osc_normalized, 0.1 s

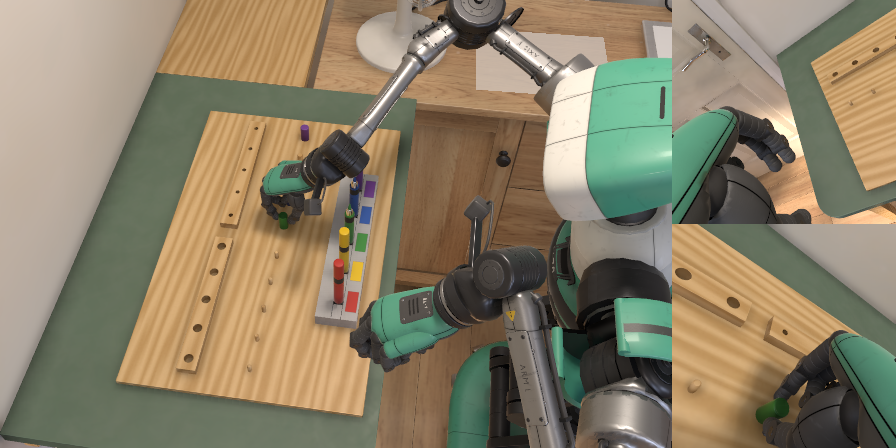R 611 -112 38, 4 -1 -100, 99 -17 4, 5, tips 15 32 125, 16 61 126, 6 44 74, -10 40 66, -21 39 59. L 381 248 280, 0 -1 -100, -99 -15 1, 42, tips 15 -18 124, 23 -75 125, 6 -75 125, -10 -40 66, -21 -39 59. Base. Camera 387 698 1121, 9 -59 -80, -99 -15 0

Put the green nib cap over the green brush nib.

[0.000, 0.000, 0.026, 0.000, 0.000, 0.000, 0.97, 0.000, 0.027, -0.005, 0.003, -0.023, -0.011, 0.001, 0.000, -0.010, 0.000, 0.000, 0.000, 0.000, 0.000, 0.000, 0.000, 0.000, 0.000, 0.000, 0.000, 0.000, 0.13, 0.000, 0.000, 0.000, 0.000, 0.000, 0.000, 0.000, 0.000, 0.000, 0.000, 0.000, 0.000, 0.000, 0.000, 0.000, 0.000, 0.000, 0.000]
